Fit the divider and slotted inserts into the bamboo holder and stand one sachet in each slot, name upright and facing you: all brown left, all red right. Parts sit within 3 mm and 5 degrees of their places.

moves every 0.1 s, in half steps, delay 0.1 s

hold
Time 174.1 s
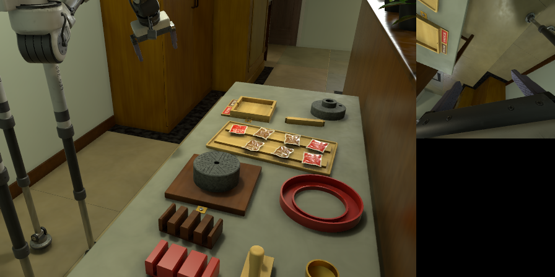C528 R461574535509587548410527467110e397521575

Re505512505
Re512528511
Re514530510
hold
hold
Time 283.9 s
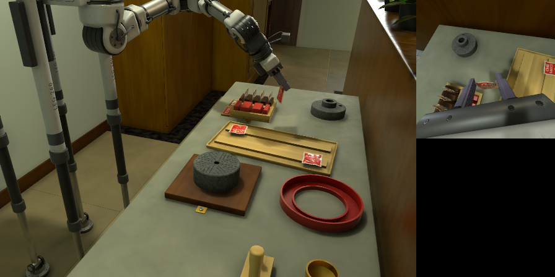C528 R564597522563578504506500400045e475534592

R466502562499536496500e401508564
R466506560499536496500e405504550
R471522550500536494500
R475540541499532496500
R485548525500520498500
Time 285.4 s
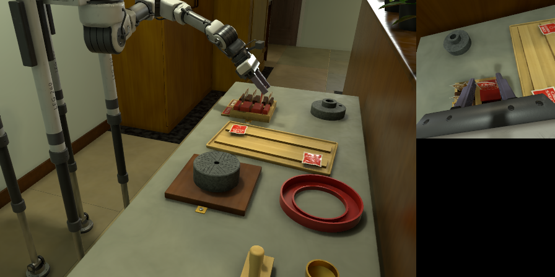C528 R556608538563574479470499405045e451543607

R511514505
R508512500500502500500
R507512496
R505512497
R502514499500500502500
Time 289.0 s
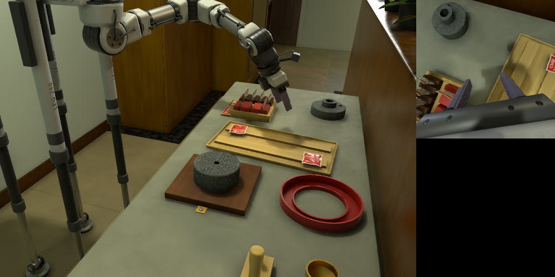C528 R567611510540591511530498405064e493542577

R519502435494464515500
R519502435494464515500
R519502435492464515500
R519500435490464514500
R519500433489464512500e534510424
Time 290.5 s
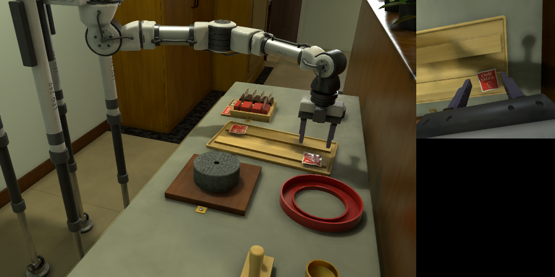C528 R579623465499600501594501466064e514558526

hold
hold
hold
hold
R502514500498500500500
R502526500
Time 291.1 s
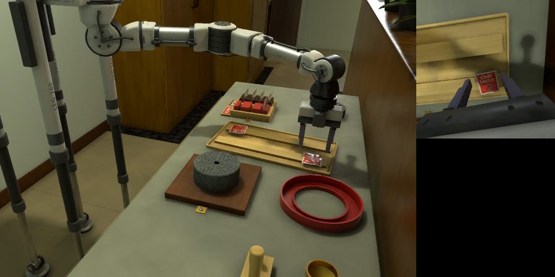C528 R579627465500600500594500467064e514560527

R501530502
R502522500
R500516500
R500510500
R500506500
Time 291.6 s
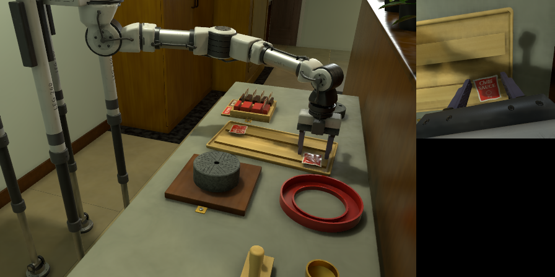C528 R579631465500600500594500467064e514563527

hold
hold
R500502500
R500500500500500500483
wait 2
R500500500500502500500
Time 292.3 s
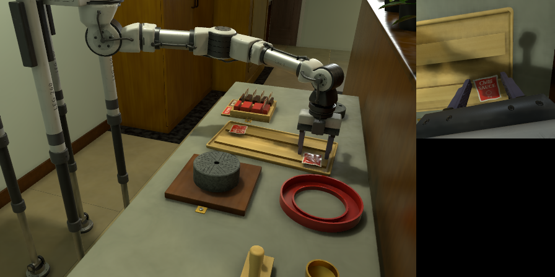C528 R579631465499600500594500467050e514563526

hold
hold
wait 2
R501498502500504500500
R505496505500510500500
R506496508500512500500
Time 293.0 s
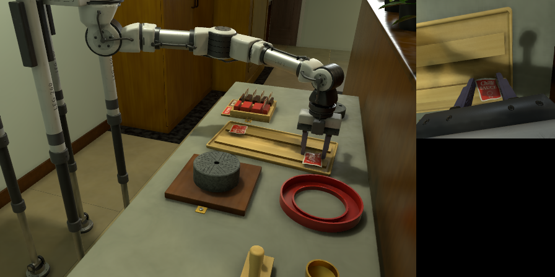C528 R580630466499600500592501462047e514563526

R507500506500512500500
hold
R502500500500504500515
hold
hold
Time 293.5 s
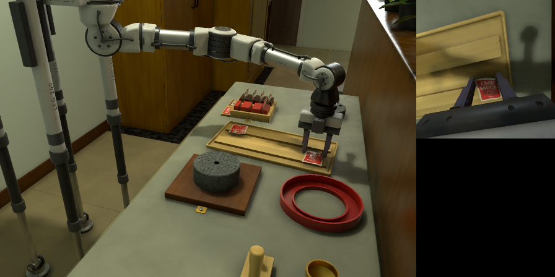C528 R581630467499600500590501457052e514563526

hold
R500502500
R500508500
R500514500
R500514500
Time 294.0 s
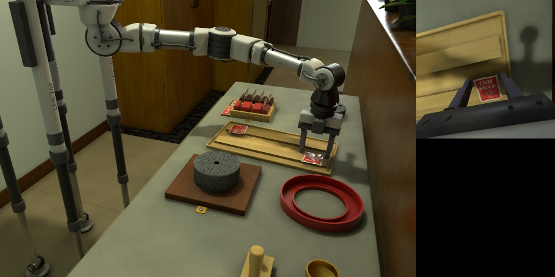C528 R581632467499600500590501457062e514563526

R500510500
hold
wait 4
R500500500500500500483
hold
hold
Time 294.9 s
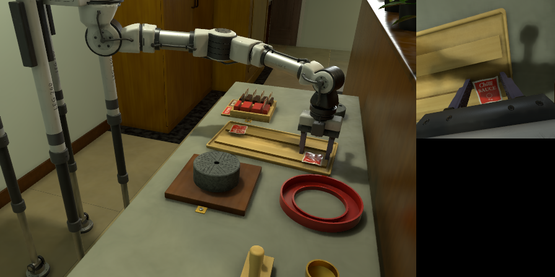C528 R581633467499600500590500457058e514564526

R500500500500502500500
hold
hold
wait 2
R500492500513498489500e500476498
R499482498526498480500
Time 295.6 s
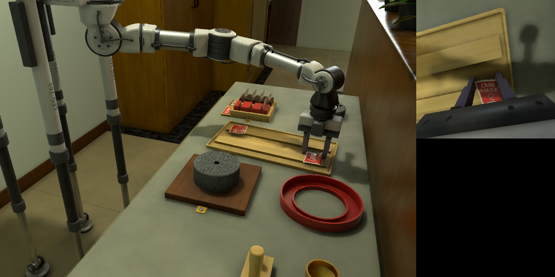C528 R581633467500600501590500457045e514562526

R498474493531500475500
R496474491531500475500
R493472486534500480500
R492470483533500484500
R489470479528500486500
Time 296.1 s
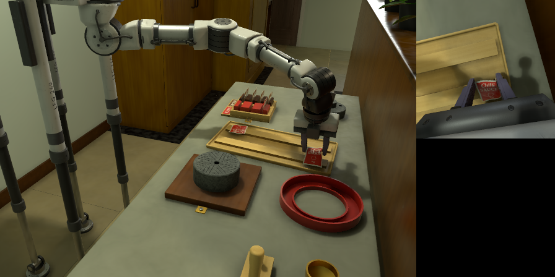C528 R580626464521593529589494456045e514554517

R489470479519500490500
R489470477511500499500
R491468479507496506500
R492462483504496509500e494482466
R493458488502496507500
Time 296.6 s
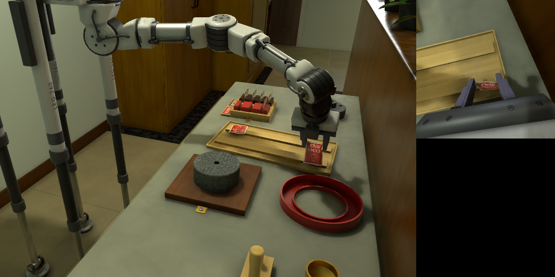C528 R577618459523588542590497456045e512551507

R496470493501498504500
R499488498
hold
hold
hold
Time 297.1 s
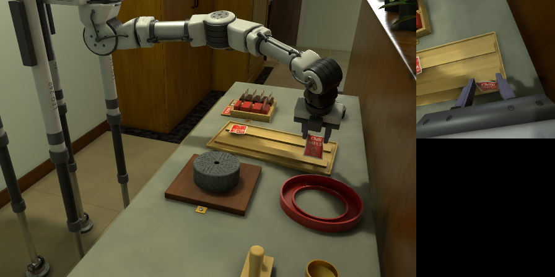C528 R576612458520588542590500457045e512549505

R500478502502506499500
R498454508502516499500
R494436525503526497500
R489434545505532497500e496440581
R482450564505536497500
